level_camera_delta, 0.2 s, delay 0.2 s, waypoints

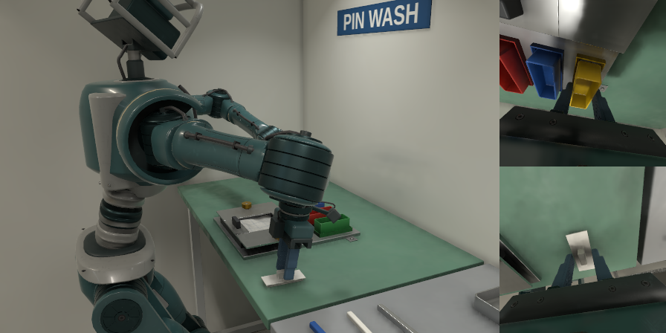R 59 455 800, -17 99 -4, 29 1 -96, 34. L 132 437 1206, 39 91 15, -35 0 94, 35. Base. Camera 484, -1 27 96, 100 4 0

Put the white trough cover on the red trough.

R500504500501500499500 L500509500500500500465 B500500500
